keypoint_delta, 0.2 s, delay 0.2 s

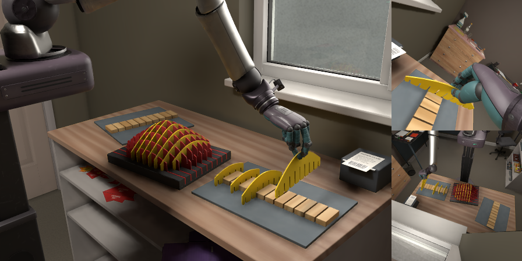R 250 461 978, 18 97 -16, 69 -24 -68, 0, tips 14 40 124, 24 53 126, 6 54 125, -10 40 57, -21 40 51. Base. Camera 632, -1 37 93, 100 4 0

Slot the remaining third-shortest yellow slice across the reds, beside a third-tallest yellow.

R414480578491501506498500500t502513495i498493497m500495498r499501499l500500500 B500500500
